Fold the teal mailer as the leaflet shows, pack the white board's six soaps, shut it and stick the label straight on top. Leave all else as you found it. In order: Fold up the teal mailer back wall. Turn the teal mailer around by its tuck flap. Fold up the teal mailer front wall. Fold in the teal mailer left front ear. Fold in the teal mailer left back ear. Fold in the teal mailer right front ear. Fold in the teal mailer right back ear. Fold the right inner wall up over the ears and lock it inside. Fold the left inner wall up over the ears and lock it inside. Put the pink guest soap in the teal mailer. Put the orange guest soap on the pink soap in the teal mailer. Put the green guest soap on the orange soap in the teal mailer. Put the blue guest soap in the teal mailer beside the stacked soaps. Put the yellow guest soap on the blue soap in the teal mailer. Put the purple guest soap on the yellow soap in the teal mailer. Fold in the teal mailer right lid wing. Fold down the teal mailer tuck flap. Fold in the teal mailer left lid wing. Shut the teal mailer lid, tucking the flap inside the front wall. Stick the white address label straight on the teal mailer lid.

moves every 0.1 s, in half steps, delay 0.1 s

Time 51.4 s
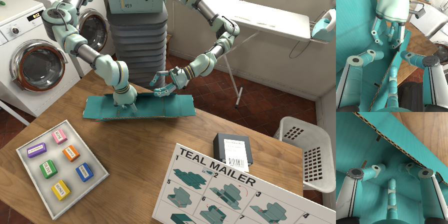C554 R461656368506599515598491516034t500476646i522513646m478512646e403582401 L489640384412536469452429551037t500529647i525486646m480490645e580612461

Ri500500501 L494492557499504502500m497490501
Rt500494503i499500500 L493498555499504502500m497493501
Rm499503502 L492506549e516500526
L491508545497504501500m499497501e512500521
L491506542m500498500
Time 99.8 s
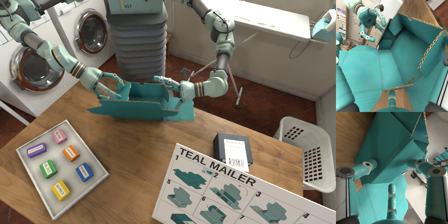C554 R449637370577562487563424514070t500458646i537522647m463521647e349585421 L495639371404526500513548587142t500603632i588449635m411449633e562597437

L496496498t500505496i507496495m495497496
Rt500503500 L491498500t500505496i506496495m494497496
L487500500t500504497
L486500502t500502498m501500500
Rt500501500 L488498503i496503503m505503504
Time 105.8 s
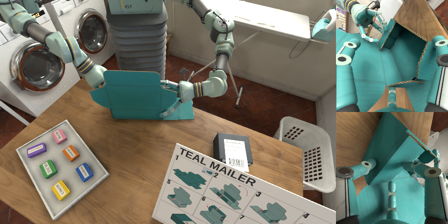C554 R450638369559579485581442511058t500455646i529517645m472516645e357572415 L494638371404527500513548587142t500589643i569460647m424457644e561597436

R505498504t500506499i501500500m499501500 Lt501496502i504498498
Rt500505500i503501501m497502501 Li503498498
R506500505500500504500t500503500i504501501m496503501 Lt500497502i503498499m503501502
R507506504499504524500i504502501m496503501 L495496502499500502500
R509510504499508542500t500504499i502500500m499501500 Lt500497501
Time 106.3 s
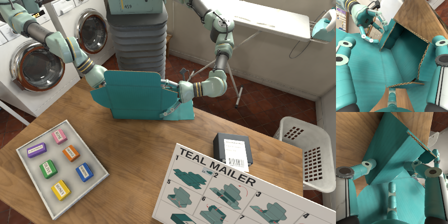C554 R450638369557580485582444511061t500455647i530519646m469518646e357572414 L493638371404526500513548587142t500590643i574458645m423456643e562597436

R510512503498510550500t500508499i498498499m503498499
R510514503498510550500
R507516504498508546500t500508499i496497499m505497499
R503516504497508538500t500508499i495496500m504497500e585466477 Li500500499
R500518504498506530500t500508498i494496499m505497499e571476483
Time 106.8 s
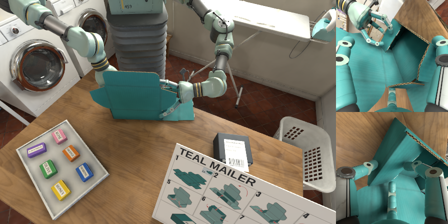C554 R451642369526595482597475506055t500460646i529518645m472516645e374561408 L493638370403526500513548587142t500589642i575457644m423456643e561597436

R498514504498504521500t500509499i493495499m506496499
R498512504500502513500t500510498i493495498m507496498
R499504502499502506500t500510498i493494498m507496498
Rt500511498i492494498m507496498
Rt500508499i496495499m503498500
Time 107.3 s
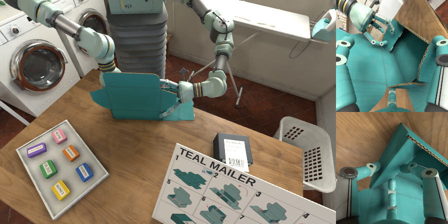C554 R450645369513597481599488503036t500467645i520514644m482510643e383557406 L493638371403526500513548587142t500590642i575457644m423456643e561597436

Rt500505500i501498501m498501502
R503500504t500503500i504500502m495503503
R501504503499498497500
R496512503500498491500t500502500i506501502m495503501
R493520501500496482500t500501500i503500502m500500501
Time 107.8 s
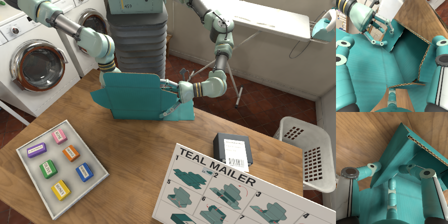C554 R450645369514597481599486503039t500467646i520513644m478512645e382558406 L493638371403526500513548587142t500590642i575457644m423456643e561597436

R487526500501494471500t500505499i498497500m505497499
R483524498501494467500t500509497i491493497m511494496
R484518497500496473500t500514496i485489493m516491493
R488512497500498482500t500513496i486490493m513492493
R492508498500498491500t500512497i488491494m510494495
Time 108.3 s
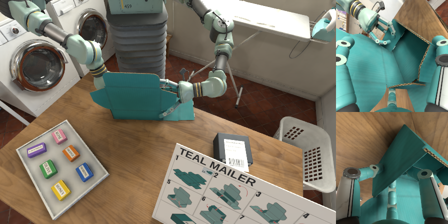C554 R447649369532593482595468506018t500475644i511509642m490507641e370567408 L493638371403526500513548587142t500590642i575457644m423456643e561597436

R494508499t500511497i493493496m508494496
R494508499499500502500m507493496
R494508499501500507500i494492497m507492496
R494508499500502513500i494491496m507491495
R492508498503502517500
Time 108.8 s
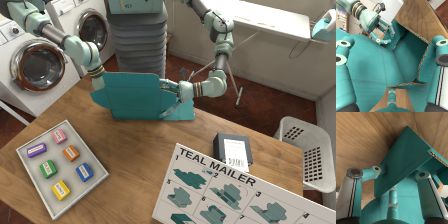C554 R446650369531594482595470506015t500479643i509509642m491508642e370566408 L493638371403526500513548587142t500589642i575457644m423456643e561597436

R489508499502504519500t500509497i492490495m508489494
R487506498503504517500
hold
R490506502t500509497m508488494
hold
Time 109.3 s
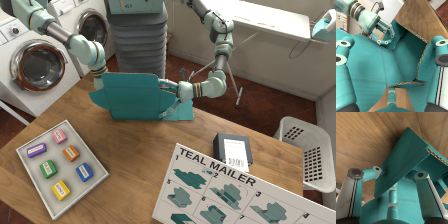C554 R445650368521596483598479504012t500480643i508508642m492508642e375564407 L493638370403525500513548587142t500589643i575457644m424455643e561597436

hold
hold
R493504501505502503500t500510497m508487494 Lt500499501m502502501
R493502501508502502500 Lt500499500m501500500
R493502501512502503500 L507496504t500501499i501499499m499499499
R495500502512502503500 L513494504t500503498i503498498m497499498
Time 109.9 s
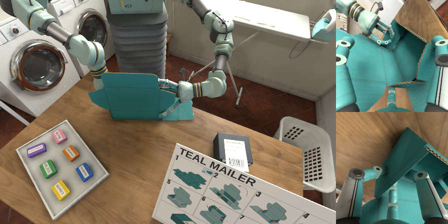C554 R445650368520597486598480503011t500480645i507508642m492507642e376564407 L493638371403525500513548587142t500589643i575457643m424455643e561597436

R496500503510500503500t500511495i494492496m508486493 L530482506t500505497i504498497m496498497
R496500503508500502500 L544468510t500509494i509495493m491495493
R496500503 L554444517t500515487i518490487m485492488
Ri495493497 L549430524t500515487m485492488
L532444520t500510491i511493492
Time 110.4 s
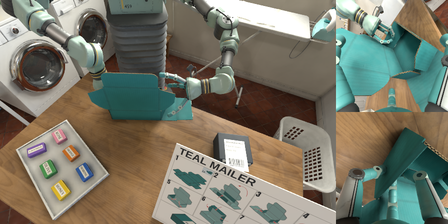C554 R445650368519598491598481502011t500479645i507507643m493506643e377564406 L503630372403526499512548587142t500605630i591448632m409447632e568592440

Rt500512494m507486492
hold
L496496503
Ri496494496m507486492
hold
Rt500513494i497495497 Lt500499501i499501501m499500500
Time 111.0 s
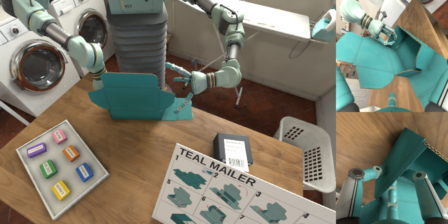C554 R445650368519598491598481502010t500479645i507506643m493506643e377564406 L505627374403526500513548587142t500608627i595445629m406446630e570590441

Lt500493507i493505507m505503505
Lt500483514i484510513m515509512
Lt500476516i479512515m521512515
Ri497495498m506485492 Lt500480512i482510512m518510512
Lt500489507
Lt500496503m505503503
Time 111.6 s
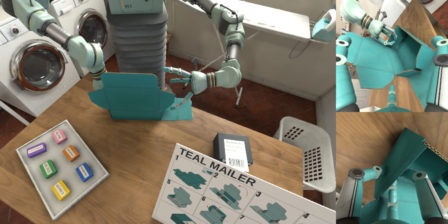C554 R445650368519598491598481502010t500479645i507506643m493506643e377564406 L505627374403526500513548587142t500583645i574457645m426457645e570590441

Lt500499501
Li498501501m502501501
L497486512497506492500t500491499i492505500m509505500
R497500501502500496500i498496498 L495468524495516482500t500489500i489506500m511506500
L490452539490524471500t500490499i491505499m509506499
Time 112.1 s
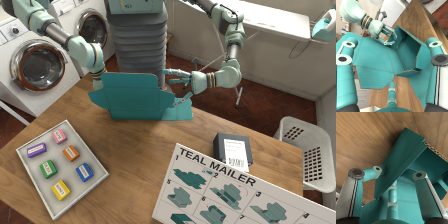C554 R445650368519598491598481502010t500479645i507506643m493506643e377564406 L505626374404528501515549586136t500576647i566462647m434462647e570587441

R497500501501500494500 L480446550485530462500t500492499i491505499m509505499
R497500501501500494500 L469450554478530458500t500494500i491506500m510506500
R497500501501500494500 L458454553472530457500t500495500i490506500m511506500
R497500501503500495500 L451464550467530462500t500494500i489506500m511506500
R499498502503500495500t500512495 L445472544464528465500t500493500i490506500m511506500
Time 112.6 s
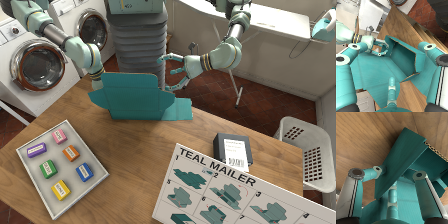C554 R445650368523597492597477502010t500479644i507507643m493506643e375565407 L499617385418555514547552572105t500564647i551471647m450471646e572568442

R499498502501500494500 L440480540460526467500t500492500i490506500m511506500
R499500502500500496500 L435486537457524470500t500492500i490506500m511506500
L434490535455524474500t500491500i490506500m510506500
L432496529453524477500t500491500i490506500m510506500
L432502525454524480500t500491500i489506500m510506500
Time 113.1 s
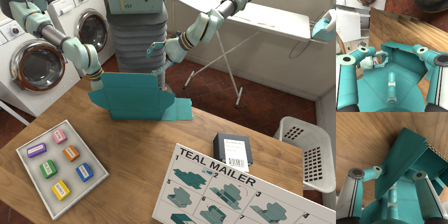C554 R444649368526596493597475502011t500479644i507507643m493506643e374566407 L487614393435576507571557542073t500551647i536479647m465480646e569555442

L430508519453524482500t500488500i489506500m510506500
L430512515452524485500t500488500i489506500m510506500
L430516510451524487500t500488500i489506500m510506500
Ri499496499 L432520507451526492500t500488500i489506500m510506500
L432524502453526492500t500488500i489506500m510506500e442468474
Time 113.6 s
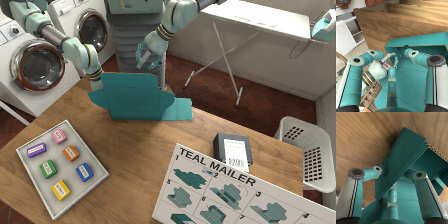C554 R444650368526596493597475502011t500479644i507507643m493506643e374566407 L472617396445583488583556506038t500534647i521488647m480488647e560546438

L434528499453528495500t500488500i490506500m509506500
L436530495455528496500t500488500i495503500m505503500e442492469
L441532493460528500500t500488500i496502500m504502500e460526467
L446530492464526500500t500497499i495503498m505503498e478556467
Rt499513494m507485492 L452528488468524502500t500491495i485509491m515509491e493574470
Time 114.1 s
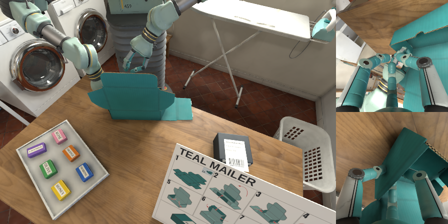C554 R444649368526596493597474502011t500479644i508507643m493506643e374566407 L457624394442577473581550470010t500515647i510494647m490494647e549547432

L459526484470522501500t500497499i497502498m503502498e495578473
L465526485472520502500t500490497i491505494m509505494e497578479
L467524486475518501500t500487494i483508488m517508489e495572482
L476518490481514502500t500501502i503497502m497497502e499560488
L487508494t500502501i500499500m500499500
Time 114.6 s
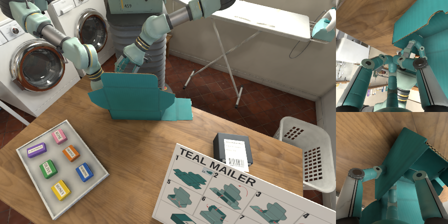C554 R444650368526596493597474502011t500480644i508507644m493506643e374566407 L449630391437571468575543449000t500509644i506498644m494498644e548560428

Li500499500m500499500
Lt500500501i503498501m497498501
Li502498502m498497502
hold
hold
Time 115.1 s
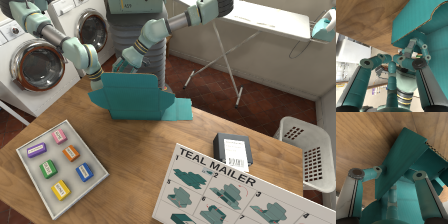C554 R444650368526596493597474502011t500480644i508507644m493506643e374566407 L447631390436569467573541445006t500511647i509495647m491494647e548564427

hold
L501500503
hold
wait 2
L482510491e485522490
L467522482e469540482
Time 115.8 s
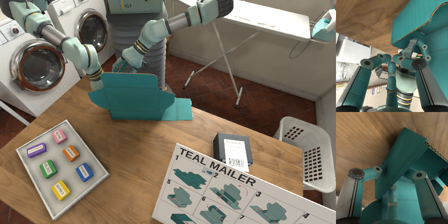C554 R444649368526596493597474502011t500480644i508507644m493506643e374566407 L447631389436569467573541445006t500511647i509495647m491494647e548565427

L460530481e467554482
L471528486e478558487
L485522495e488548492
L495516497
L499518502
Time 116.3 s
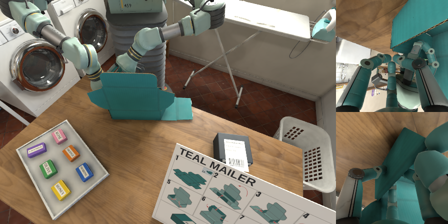C554 R444650368526596493597474502010t500480644i508507644m493506643e374566407 L441638386436569467573541445006t500511647i509495647m491494647e543576424

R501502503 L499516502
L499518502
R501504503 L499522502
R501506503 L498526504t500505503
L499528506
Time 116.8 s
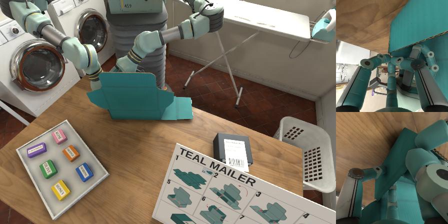C554 R444650368526596493597475502010t500480644i508506643m493505642e374566407 L441639385435568466572541444002t500505644i509494647m491494647e543578424

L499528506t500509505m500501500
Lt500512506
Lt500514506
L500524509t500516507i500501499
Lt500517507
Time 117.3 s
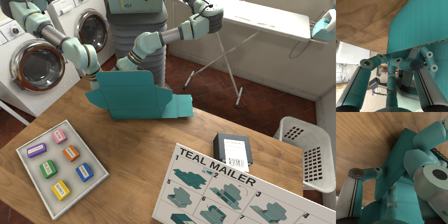C554 R444650368525596493597475502008t500480644i508505643m493504642e374566407 L440640385435568466572541444001t500503642i509494647m491493647e543579424

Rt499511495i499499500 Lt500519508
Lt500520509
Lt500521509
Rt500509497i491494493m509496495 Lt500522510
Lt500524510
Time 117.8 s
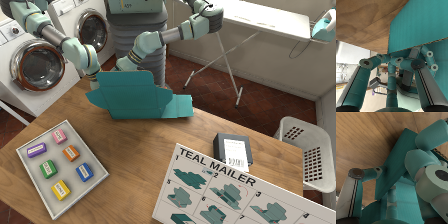C554 R444650368525596493597475502007t500481644i507505643m493503642e374567407 L440640385435568466572541444002t500505643i510494647m490494647e543579425

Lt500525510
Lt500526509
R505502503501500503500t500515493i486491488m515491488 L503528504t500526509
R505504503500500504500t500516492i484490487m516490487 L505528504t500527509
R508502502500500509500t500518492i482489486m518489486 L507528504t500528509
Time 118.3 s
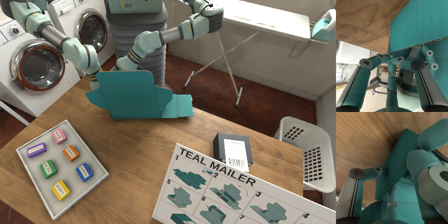C554 R444650368524597493597476502004t500483643i506504641m495504641e375566407 L440639386435568466572541444003t500506644i510494647m490494647e543579425

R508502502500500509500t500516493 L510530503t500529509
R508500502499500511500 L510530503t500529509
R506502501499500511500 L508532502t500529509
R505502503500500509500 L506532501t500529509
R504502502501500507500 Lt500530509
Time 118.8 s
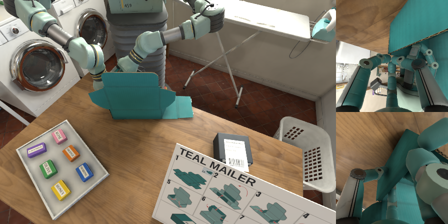C554 R444651368516598492599484502004t500484643i506504642m495504642e380564405 L442639386435568466572541444003t500507644i510494647m491495647e544579425

R504502502
Lt500531509
hold
hold
R504502502500498504500t500513494i483490487m517489487 L504530500509494500500t500531509
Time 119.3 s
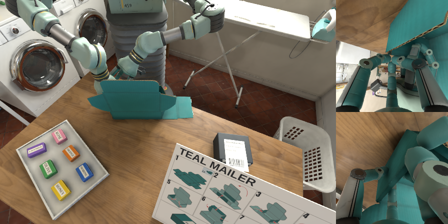C554 R444651368514599493599486501004t500484643i506504642m495504642e381564405 L442640386435568466572541444004t500508644i510494647m491495647e544579425

R504502502501500507500t500512495i485490489m516490489 L506530501514488503500
R505502503499500511500t500511495i486491489m515491489 L506530501520484505500e503536504
R505502503500500509500t500510496i487491490 L506530501520484505500t500531509e506540505
Rm514491489 L508530502516488503500e505536504
R504502502501500503500i488492491m512491491e514494498
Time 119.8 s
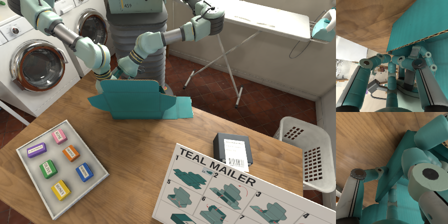C554 R444651368507599492600493502004t500484643i506504642m495504642e385562404 L442640386435568466574548454004t500508644i510494647m491495647e545583426

Rt500510496m512492491e510498498
Lt500532510
Rt500509496
hold
L505532503
Rt500508497i490493493m510493493 L505530503t500532509
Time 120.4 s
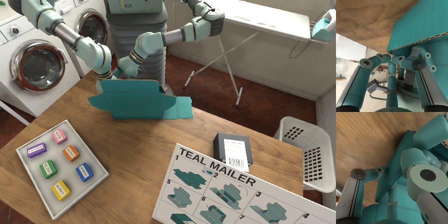C554 R444651368507599492600493502004t500484643i506504643m495504642e386561404 L442639386435568466574549455004t500508645i510494647m491495647e546583426

Rt500506498i492495494m508494494 L505524504
Rt500504499i494495496m506495496 L503516504
Rt500503499i495496496m505496496 L501510503t500532509
Ri496496497m505496497 L502506501
Rt500503499i496497497m504496497 L504506500
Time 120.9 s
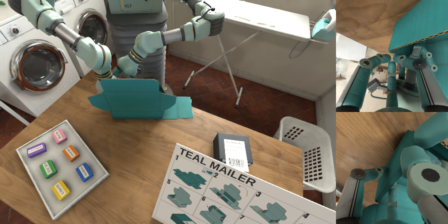C554 R444651368507599493600493502006t500483644i507505643m494505643e386561404 L441639386435569467575549455007t500513647i510494647m491495647e545582425

Rt500502500i497497498 L505510498t500526506
Rm503497498 Lt500523506
Rt500504500i496497498m504496498 Lt500521505
L507512499501498498500t500520505
Lt500519505
Rt500505498m505496497 L507512499t500517505
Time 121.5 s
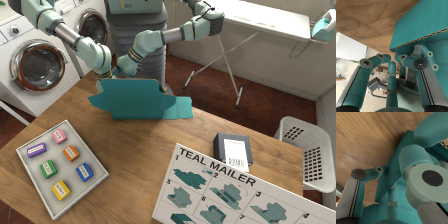C554 R444651368507599493600493502006t500483645i507505643m494505643e386561404 L441638386435569467575549456009t500515648i510494647m491495647e545582425

L507510499t500516505
L506502501t500515505
L508492506t500514504
L513482515t500513504
L520474523t500509503
L524472528t500500501
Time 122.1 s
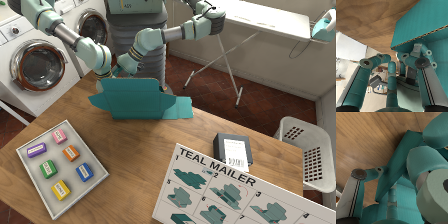C554 R444651368507600493600493502006t500483645i507505643m494505643e386561404 L443636388436569467575549456016t500526652i510494647m491495647e547581426

L525472526t500488496
L517482520t500486495
hold
hold
hold
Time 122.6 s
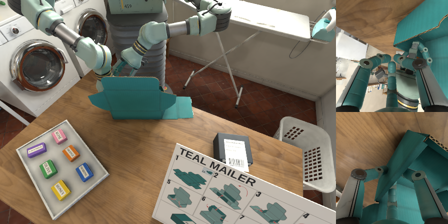C554 R444651368507600493600493502006t500483645i507505643m494505643e386561404 L446632391436569467575549456006t500512647i510494647m491495647e551579428

R502500501t500504499i497497498m503497498 L541488502508494493500
R504496502t500501500i499499500m501499500 L583478503514486485500
R504492502t500499500i501500500m499500500 L623478498520482483500
R504482502 L639492494522484486500e575462548
R501452503t500499500i501501500m499501500 L646506489526488493500e583478558
R503422504500496500500t500498500i502501500m498501500 L647516485525490499500
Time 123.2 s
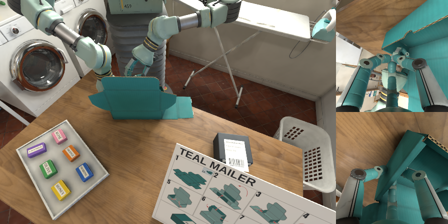C554 R445650368507600493600493502009t500481645i508505644m493505643e385559404 L468630390446579470584546470006t500511647i510494646m491495647e565570436

R510424507498482499500t500497500i503502500m497501500 L644528483523490502500
R522440509497466496500 L643532481523492507500
R533468510495448496500t500499500i505503501m494503501 L638546478525492512500
R540488513496436494500t500501501i506503502m493504502 L628558476524492519500
R545498513495428493500t500500501i507503502m492504502 L593564479523490522500
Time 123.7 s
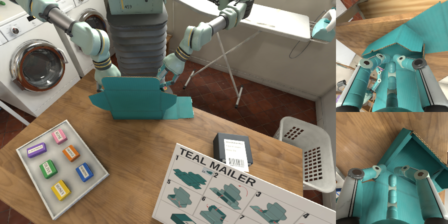C554 R449637369511599493597491524018t500478645i512508644m489508644e386554406 L499638385444581482583554485006t500511647i509494646m491495647e579578448

R545500513495426493500m494503502 L554560484519492525500
R545500513493426492500i504502501 L520540492512494517500
R542506514495428493500
R541526511495436493500m499500501
R540550509496444494500 L496498503500500500500
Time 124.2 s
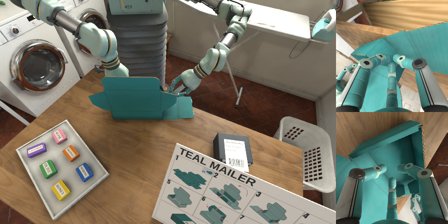C554 R460638371518598497569489572027t500478646i519511646m482511646e390558404 L509648382435575488575566496006t500511647i509494646m491495647e580587450

R539574506496452494500m499500500
R538584505498458495500e545564486
R525562503497472496500e533544492
Re518526495
hold
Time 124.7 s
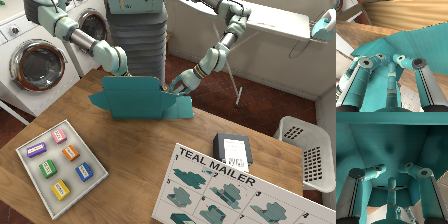C554 R468653372522598502542489590028t500478646i519511646m481511646e397568402 L509648382434574488575566496006t500511647i509494646m491495647e580587450

hold
hold
R498498504
hold
L497496501
hold
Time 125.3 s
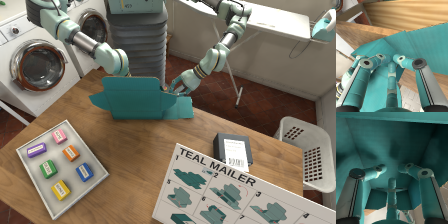C554 R468653372522598501542489590028t500478646i519511646m481511646e396569402 L509648382434574488575566496006t500511647i509494646m491495647e580587450

L496496500
hold
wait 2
R496506503500502500500
R496516505500504500500
R496530505 L494496499500502500500
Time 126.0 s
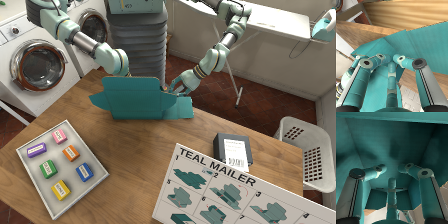C554 R468653372522598501542489590028t500478646i519511646m481511646e396569402 L509648381434575488575566496006t500511647i509494646m491495647e579587450

R496534505 L489496495501504498500
R496526503 L478496489503504499500
Rt500498501 L470496483504500500500
Ri501500501m501500500 L457498479509498500500
R497522505t500501500i497497499m505497498 L447498476516496499500
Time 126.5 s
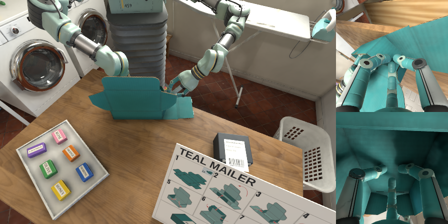C554 R467656372522597500543490590027t500480645i519512645m481511646e397571401 L505647380434575490575566496006t500511647i509494646m491495647e575587445

Rt500505498i493495497m509495496 L436498484522496500500
R497522505t500506498i491493496m510494495 L434498494526496502500
Ri494495498m507496497 L437498510526496502500
Rt500501501m503498499 L446498520526494502500
Rt500497503i501500501m499500501 L456498527524494501500
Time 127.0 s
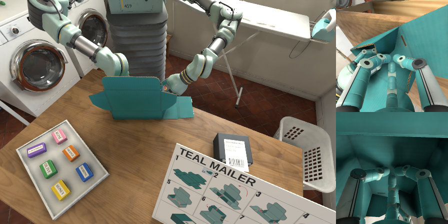C554 R467658371522598500543490590009t500487641i511507642m490506642e397571401 L493648377434575500575565508005t500511647i509495646m491495647e566586437

Rt500495503i503502502m496502502 L465500530521494502500i501499501
Rt500494504i505502503m495503503 L481500522
Rt500494504i506503503m495503502 L493500510
Rt500493504m495503502 L513498491491502500500
Rt500493504i506504503 L535496475479506498500i502500501
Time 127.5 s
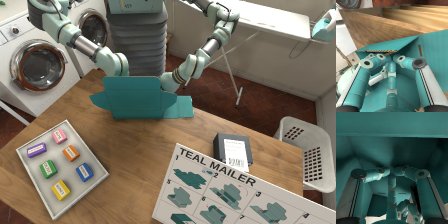C554 R467657372522597500543490590013t500486642i511506642m486508645e397571401 L487648382434575508574564519006t500511647i509494647m491495647e563586435

Ri506504503 L556496472470508498500
Rt500493504i507504504m498501501 L566496479466506497500
L569498496468506498500
L567498504471502499500i501500500
L565500490480494504500i500500499
